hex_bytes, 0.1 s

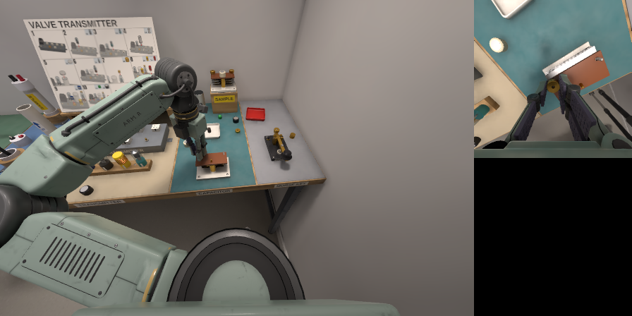R -135 399 364, 0 100 0, 90 0 -43, 21. Base. Camera 481, 0 76 64, 100 0 0

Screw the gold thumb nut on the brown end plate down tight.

800800800800800800FFF800800800
